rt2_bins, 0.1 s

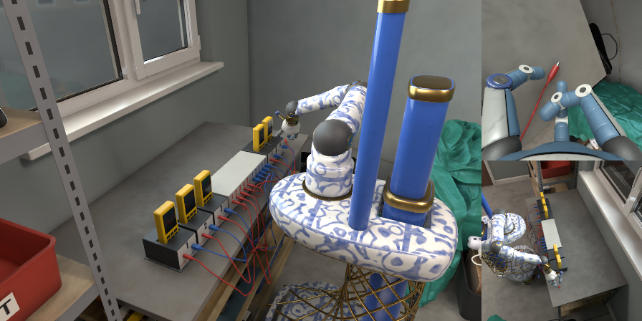R 395 -577 798, 27 -55 -79, -80 -59 14, 26, tips 0 -38 141, -18 -10 95, -4 2 144. Base. Camera -128 922 1501, 42 -78 -47, -89 -46 -4

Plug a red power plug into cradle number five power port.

0 127 128 124 128 127 124 209 128 128 128 128 128 128 128 128 128 128 128 128
